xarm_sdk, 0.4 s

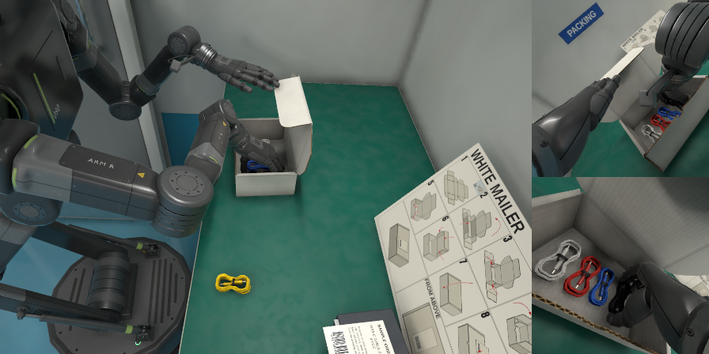R 503 13 817, 0 -6 -100, 100 -6 1, 65, tips 14 6 124, 20 86 125, 3 87 125, -13 81 122, -28 83 109. L 474 164 958, 39 -21 -90, -79 43 -44, 30, tips 56 -104 74, 27 -144 97, 3 -154 99, -17 -146 95, -40 -123 85. Base. Camera 396 -690 1533, 12 69 -71, 99 -13 4
right.set_servo_cartesian([502.7, 13.1, 817.2, 179.7, 3.4, 86.4])
right.set_gripper_position(577)
right.move_thumb(14.2, 6.3, 124.4)
right.move_index(20.2, 85.8, 125.0)
right.move_middle(3.3, 87.2, 125.4)
right.move_ring(-12.7, 80.9, 122.0)
right.move_little(-27.5, 82.7, 108.9)
left.set_servo_cartesian([474.1, 164.2, 957.5, -153.6, 0.2, -118.2])
left.set_gripper_position(263)
left.move_thumb(55.6, -104.2, 74.0)
left.move_index(27.0, -143.6, 96.7)
left.move_middle(3.3, -154.2, 99.3)
left.move_ring(-17.4, -145.6, 95.0)
left.move_little(-39.9, -123.1, 84.9)
base.move(0.0, 0.0, 0.0)

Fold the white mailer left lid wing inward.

right.set_servo_cartesian([500.8, 11.3, 805.0, 179.8, 3.9, 86.5])
right.set_gripper_position(444)
right.move_thumb(15.3, 19.6, 124.4)
right.move_index(21.2, 80.4, 125.3)
right.move_middle(4.4, 82.4, 124.8)
right.move_ring(-12.6, 81.5, 121.9)
right.move_little(-27.6, 82.6, 108.9)
left.set_servo_cartesian([444.6, 204.6, 998.2, -154.9, -2.8, -117.1])
left.set_gripper_position(256)
left.move_thumb(55.7, -104.8, 74.2)
left.move_index(27.1, -143.3, 96.7)
left.move_middle(3.9, -153.8, 101.9)
left.move_ring(-17.9, -143.9, 97.6)
left.move_little(-40.0, -123.1, 84.9)
base.move(-0.2, 0.0, 0.0)
